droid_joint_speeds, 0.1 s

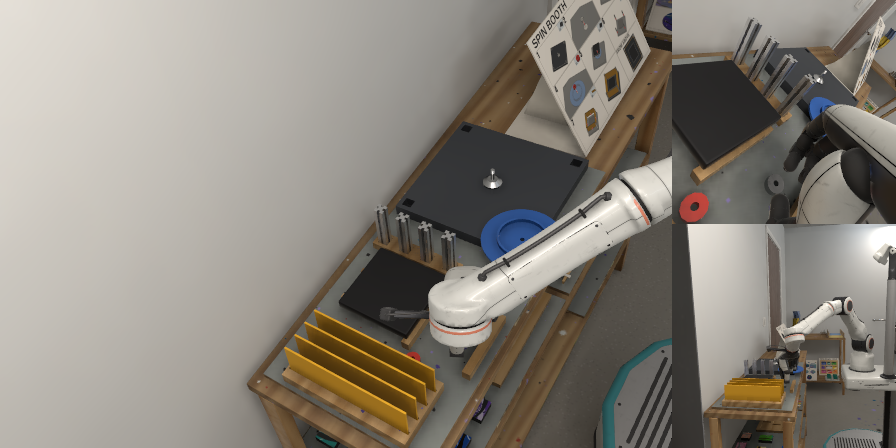R joints -53 41 72 -66 109 95, 520 407 46, 1 0 -100, 34 -94 1, 18, tips 24 38 154, 24 94 157, 9 62 105, -14 57 94, -30 55 85. Torso joints 455. Base. Camera 158 1031 1159, 47 -48 -74, -81 -57 -15

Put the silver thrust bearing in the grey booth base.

[0.04, 0.03, 0.15, 0.09, -0.23, 0.17, 0.87, 0.000, 0.000, 0.000, 0.000, 0.000, 0.000, 0.000, 0.000, 0.000, 0.000, 0.000, 0.000, 0.000, 0.000, 0.000, 0.000, 0.000, 0.000, 0.00]
